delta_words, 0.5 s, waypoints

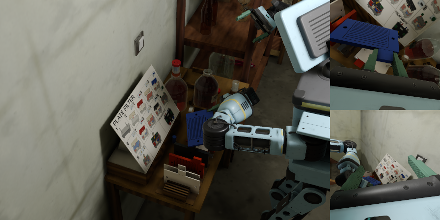R 349 966 1454, -81 7 -59, -56 -43 71, 110. L 209 1313 1281, -70 69 17, -2 -26 96, 35. Base. Camera 1544, 0 71 71, 100 0 0

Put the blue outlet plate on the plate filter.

R right 0 L right 57 down 84 away 46 tipnear 11 cw 20 tipleft 25 close 10
